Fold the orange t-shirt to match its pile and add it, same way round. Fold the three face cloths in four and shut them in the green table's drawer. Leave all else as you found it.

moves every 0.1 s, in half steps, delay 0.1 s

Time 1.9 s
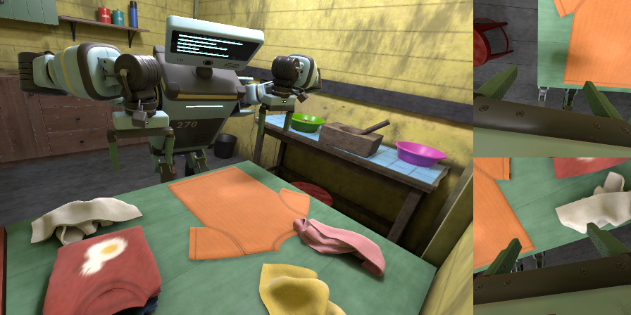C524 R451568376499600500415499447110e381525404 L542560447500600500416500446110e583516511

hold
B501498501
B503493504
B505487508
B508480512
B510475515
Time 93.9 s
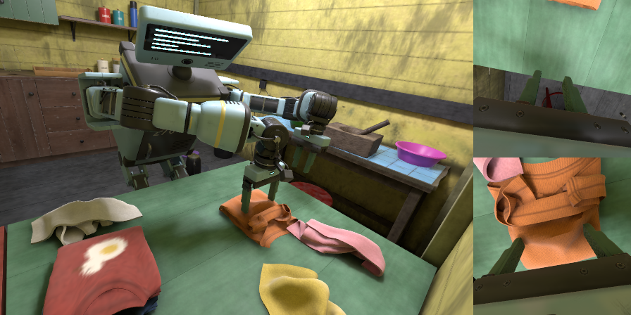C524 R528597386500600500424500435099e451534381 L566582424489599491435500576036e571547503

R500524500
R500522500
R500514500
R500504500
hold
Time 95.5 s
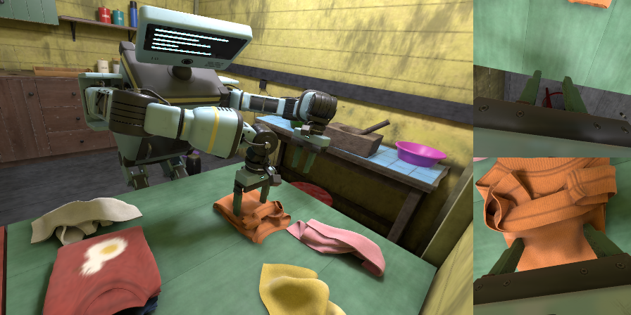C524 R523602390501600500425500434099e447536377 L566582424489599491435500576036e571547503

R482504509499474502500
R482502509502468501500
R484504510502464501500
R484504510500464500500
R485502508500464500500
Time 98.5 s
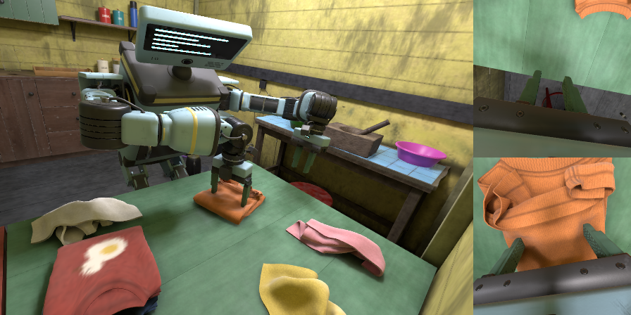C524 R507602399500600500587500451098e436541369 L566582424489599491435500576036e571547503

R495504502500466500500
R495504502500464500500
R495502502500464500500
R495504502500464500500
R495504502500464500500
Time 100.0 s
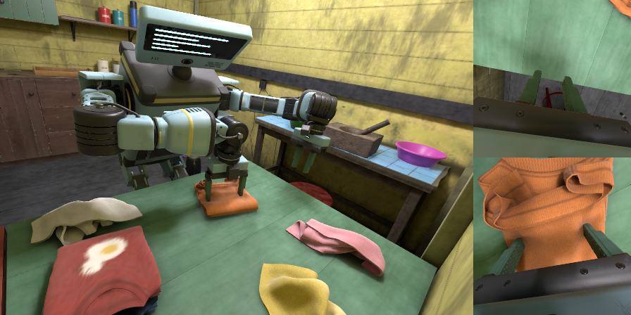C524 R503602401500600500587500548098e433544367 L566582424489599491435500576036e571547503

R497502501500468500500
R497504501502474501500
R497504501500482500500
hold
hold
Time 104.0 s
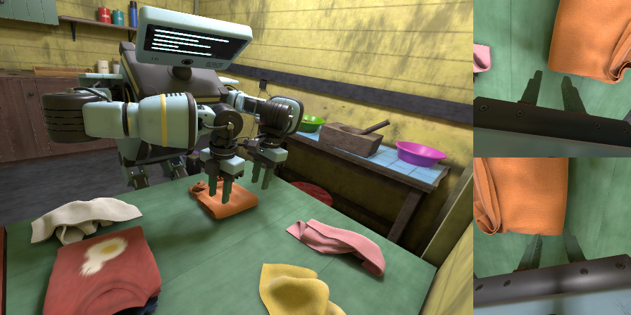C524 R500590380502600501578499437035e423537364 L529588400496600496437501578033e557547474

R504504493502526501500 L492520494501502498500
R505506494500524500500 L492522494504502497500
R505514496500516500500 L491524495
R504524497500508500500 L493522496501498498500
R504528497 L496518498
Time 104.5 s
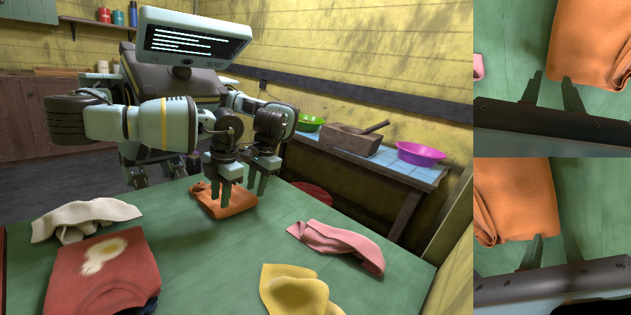C524 R500592378501600501564500423032e424538364 L527594398498600498438500578033e555549471

R504526497 L498512499501500498500
R503516499 L500506500
L500502500
hold
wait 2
R501504503 L500506500
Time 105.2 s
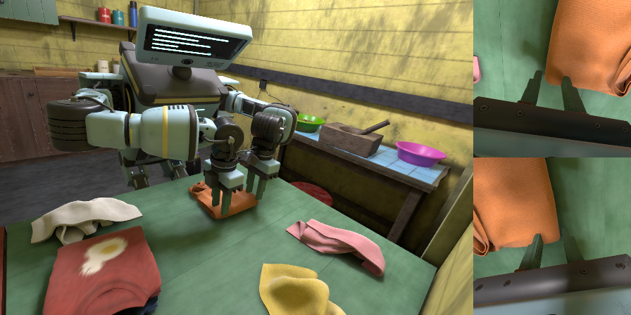C524 R501597378502600501563500423032e424541364 L526596398499600499437500578033e554550470

R501514503 L498516499
R503524504 L499524497
R504526502 L499526497
R504524502 L498528499
R503522504 L498528499
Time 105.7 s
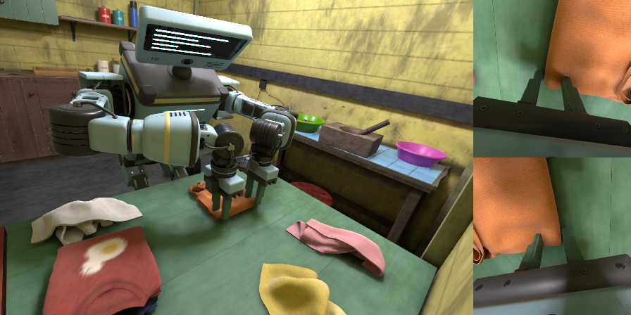C524 R502602379501600501563500423032e425543364 L526602398499600499437500578033e554553470

R501520503 L498522499
R502512501
R500508500 L501510498
hold
R500508500 L500508500
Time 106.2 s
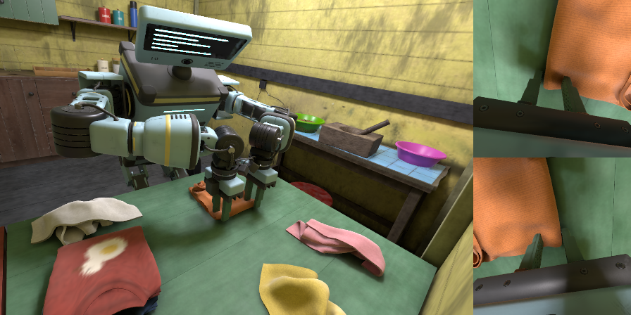C524 R502603379501600501563500423032e425544364 L526603398499600499438500578033e554554470

L500506500
hold
R500506500
R500506500500502500494 L500506500500500500495
R499508502
L500506500
R500506500
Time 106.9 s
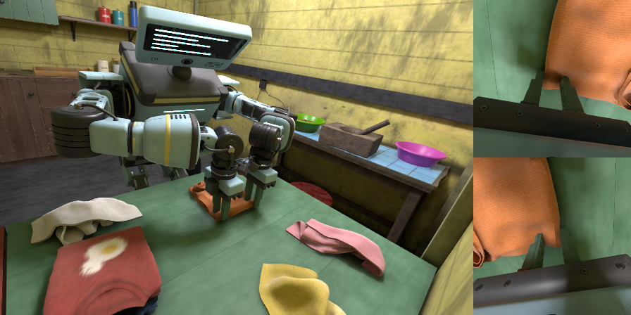C524 R502603379502600501563500422027e425545364 L526603398499600499438500578028e554554470

R500506500500500500497 L500508500498500499495
hold
R500508500 L500506500
hold
R500506500498500499496 L502506501500500500496
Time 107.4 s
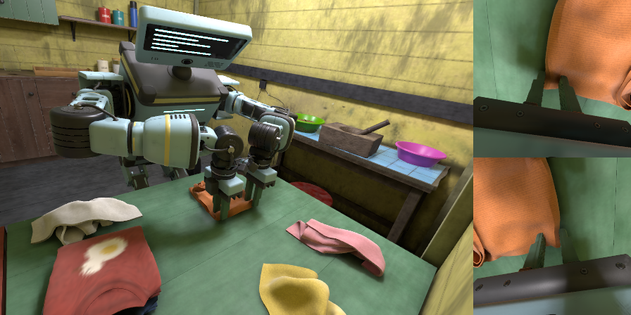C524 R501603380502600502563500422024e425545364 L525603398499600498438501578024e554554470

hold
L500508500
R501508498
R500508500500500500496 L500506500500500500496
hold
hold
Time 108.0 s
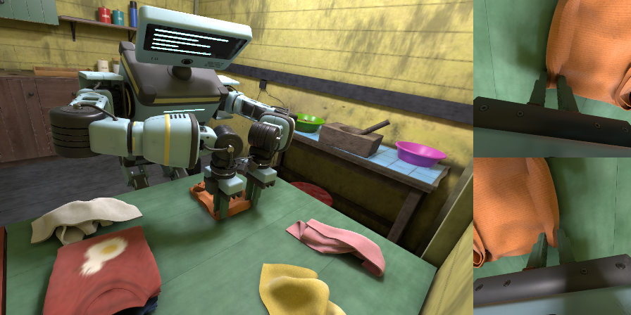C524 R501603380502600501563500422017e425545364 L525603398499600498438500578018e554554471

hold
R498506499500500500496 L502508501500500500495
L499508502
R500508500 L500506500
hold
R500506500499500502496 L500508500500500500496
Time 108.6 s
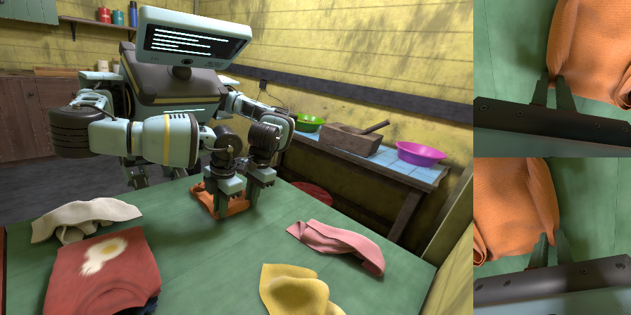C524 R501603380502600501563500423014e424545363 L525603398499600498438500578014e554554471

L499508502500500500505
R498508499 L501506503500500500508
hold
R500508500500500500497 L500508500501500498504
R499508502500500500497
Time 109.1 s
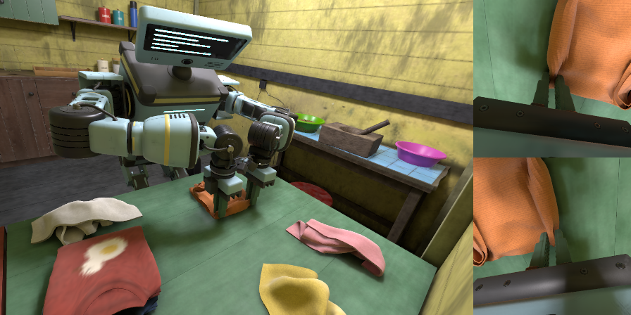C524 R501603380502600501563500423011e425544363 L525603399498600498438501578011e554555471

hold
L502506501502500501508
R497506501500500500497 L499506502502500501492
R497506501500500500504 L499508502500500500497
R497508501
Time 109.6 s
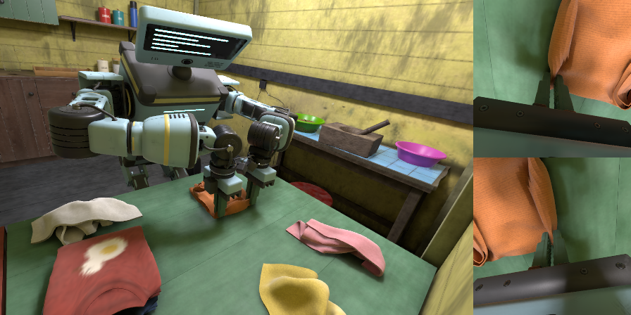C524 R501603380502600501563499422006e424545363 L525603399499600499438500578006e554554471

hold
R497508501501500503490 L499506502
hold
L499508502
R497506501
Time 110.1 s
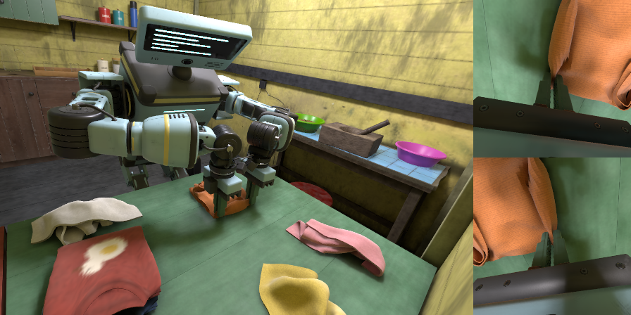C524 R501603381502600501563500422006e424545363 L525603399499600498438501578007e554555471

hold
L499506502
R500508500
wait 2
R497506501500500500500
L501508503
hold
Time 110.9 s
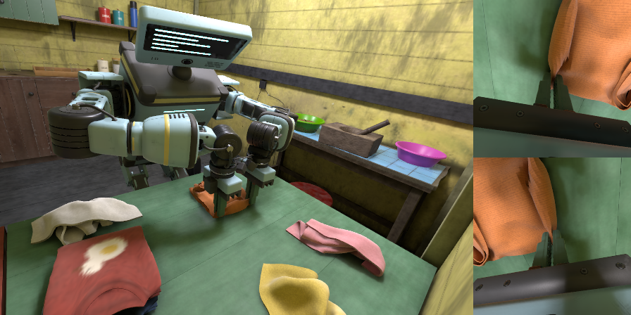C524 R501603381502600501563500422005e424545363 L525603399499600498438501578007e554555471

R500508500
hold
hold
hold
R498506499
hold
hold
hold
R500508500
hold
hold
hold
hold
R498506499
hold
hold
hold
R500508500
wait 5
R498506499
hold
hold
hold
hold
R500508500
hold
hold
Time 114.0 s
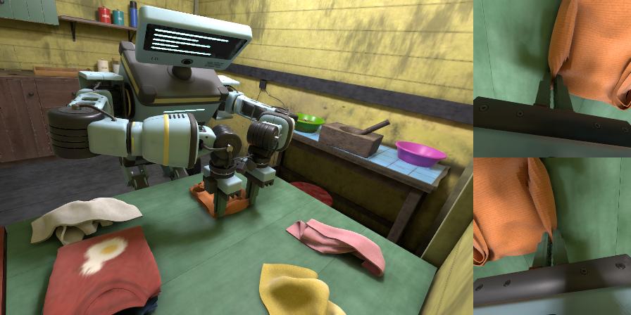C524 R501603381502600501563500422005e424545363 L525603399499600498438501578007e554555471

hold
R498506499
hold
hold
hold
hold
R500508500
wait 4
R497498501 L499500502
R497490501 L499490502
R498478499 L498476504
R496464498 L498464504
R496456500 L498456504
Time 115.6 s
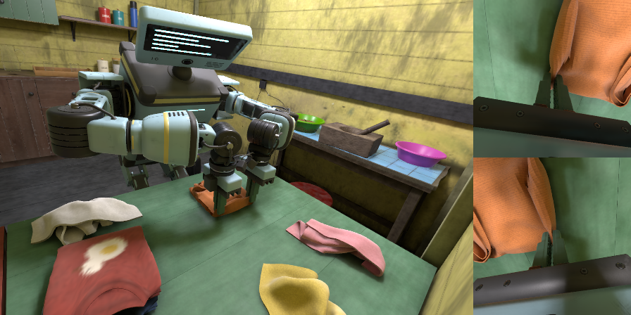C524 R501600381502600501563500423005e424544363 L524601399499600498438500578007e554553471

R497452501 L498452504
R499450497 L499450502
R499450497e496468503 L500450500
R499450497 L498450499
R499452497 L500450500e496466498
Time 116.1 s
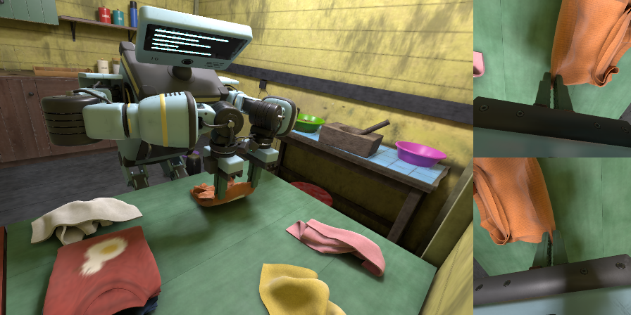C524 R500586380502600501563500422005e423535364 L524586400499600498438501578007e554546470

R499452497 L501452498e495456497
R502450496 L501450498e493450496
R502452496 L501452498e494460499
R502450496 L501450498e491464495
R503450495 L501450498e492460498
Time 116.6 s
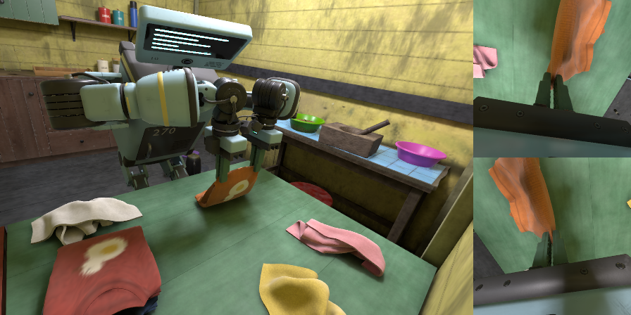C524 R500574380502600501563500422005e424530365 L524574399499600498438500578007e553536470

R503452495 L502450496e488452501
R504454493500500500500 L503454495e488462501
R504454493501498498500 L503454495499498502500e489472499
R506452492 L506452492e487466500
R510452489501498498500 L509454491499498502500e484458501
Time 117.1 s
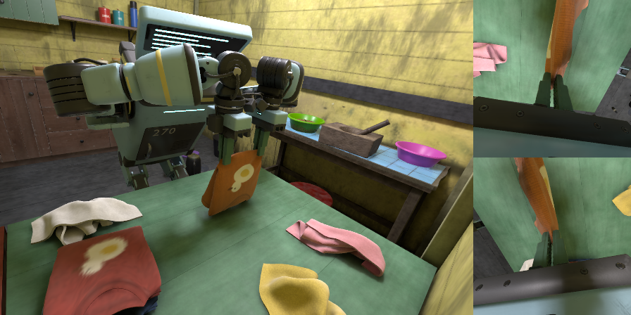C524 R501560378502600502564500423005e425524367 L525560398498600498437500578007e550526470

R512454486501498498500 L511454488498498504500e482468495
R513456484502498496500 L513454484498498504500e479476492
R513460484 L513458484499498502500
R510464485501500498500 L512464486499498502500
R508472488 L509474491499498502500
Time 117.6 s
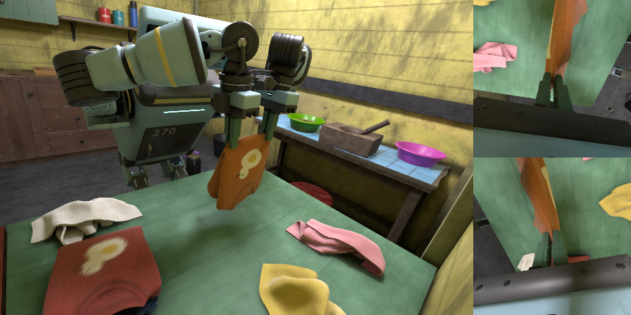C524 R504547374504600504565500424005e430518372 L528547394496600497435500576007e543517467

R506482492501498498500 L506482492
R504492497
R501498498500500500500 L501498498
hold
R500500500
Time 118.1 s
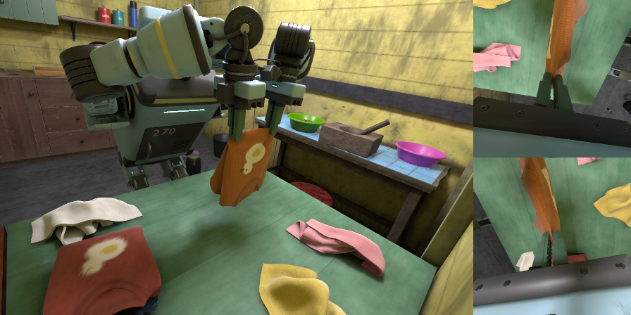C524 R505543373505600505565500424005e431517373 L529543393495600496435499576007e542516466

hold
hold
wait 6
B500499500
B500496500
B501492500
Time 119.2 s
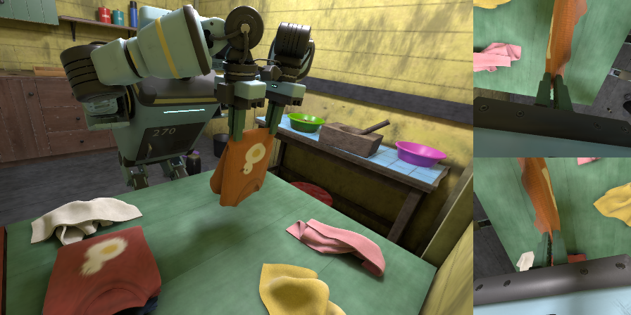C524 R505543372505600504565500424005e430517372 L529543393495600496435500576007e541516466

B501488500
B501484500
B501481500
B501479500
B501476500
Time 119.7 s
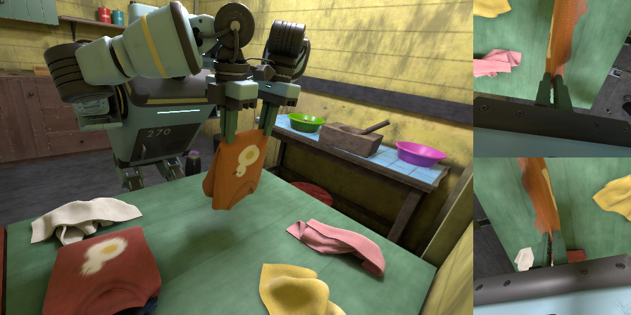C524 R500543368505600504565500424005e426517368 L524543388495600496435500576007e537516461

B502473499
B502470499
B502468500
B502466500
B502465500
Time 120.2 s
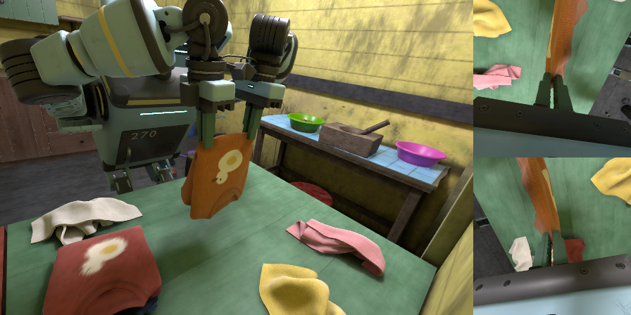C524 R488543355505600505565500424005e412517354 L511543376495600496435500576007e523516448

B502463500
B502462499
B502462499
B503462500
B503462500
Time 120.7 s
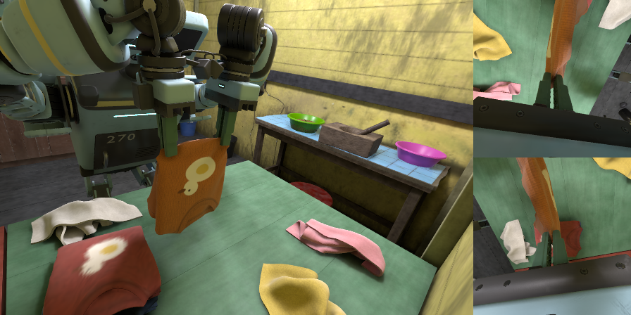C524 R473543341505600505565500424005e397517340 L496543361495600496435500576007e508516433

B502462500
B502463500
L499498502 B502464499
B502466499
B502468500
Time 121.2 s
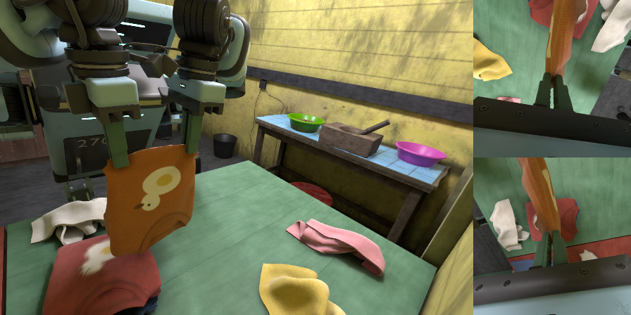C524 R458543326505600505565500424005e382517326 L481543347495600496435500576007e493516419

B502470500
B502472500
B501474500
B501477500
B501481499
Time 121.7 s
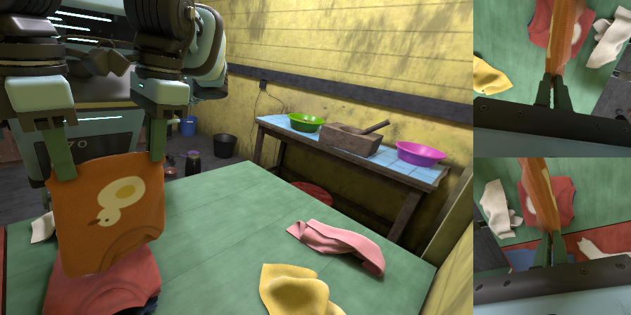C524 R448543316505600505565500424005e373517317 L471543337495600496435499576007e484516410

B501484499
B501487500
B501490500
B500494500
hold
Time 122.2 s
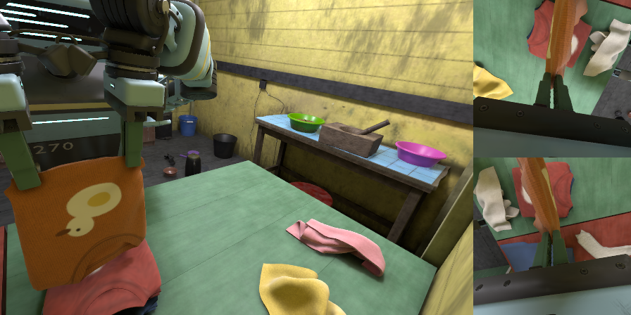C524 R441543310505600505565500424005e366517311 L465543330495600496435500576007e478516404

hold
hold
hold
hold
hold
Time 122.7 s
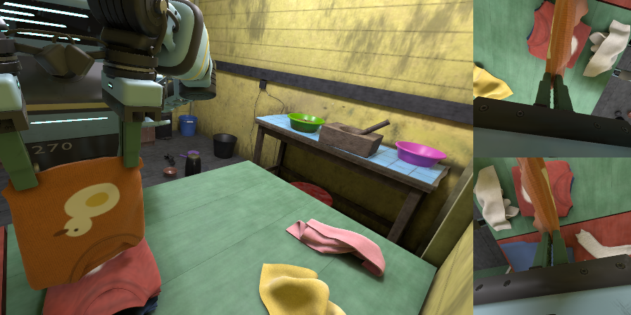C524 R441543310505600504565500424005e366517311 L465543330495600496435500576007e478516404

hold
hold
hold
hold
hold
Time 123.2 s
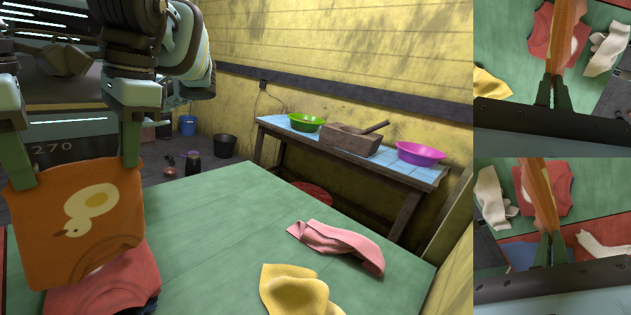C524 R441543310505600505565500424005e366517311 L465543330495600496435500576007e478516404

hold
hold
hold
hold
R504500496498502499500 L504500496498502499500
